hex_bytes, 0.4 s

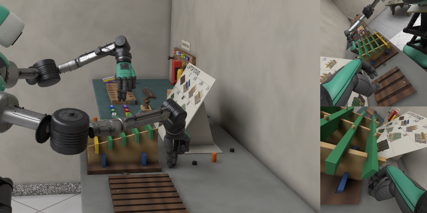R 51 519 1418, -1 100 0, 18 0 98, 9, tips 15 33 125, 24 56 126, 6 58 126, -10 40 66, -21 39 60. L -142 391 1793, 0 100 0, -19 0 98, 18, tips 15 -31 124, 23 -64 126, 6 -63 125, -10 -40 66, -22 -39 59. Base. Camera 531, 1 23 97, 100 -3 0

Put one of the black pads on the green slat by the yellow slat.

7FE81E6C27FF7FE7D6FFF80A89F7C77EA7D77E68017D37DE8007FF7E28098017DE800800800800800800D06800800800800800800800800800800800800800800800800800800
